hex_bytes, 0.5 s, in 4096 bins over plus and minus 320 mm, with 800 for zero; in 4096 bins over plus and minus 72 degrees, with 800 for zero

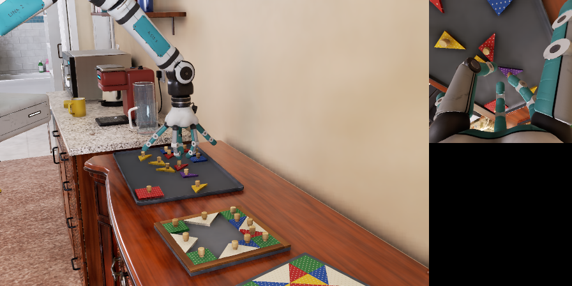R -105 429 1378, 0 100 0, 27 0 -96, 31, tips 0 -24 147, 112 -37 130, 14 19 147, -14 19 147, -112 -37 129. Camera 499, 0 28 96, 100 1 0

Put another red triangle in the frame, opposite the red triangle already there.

7E76FE8748027FC813CDE800800800800800800800800800800800800800800800
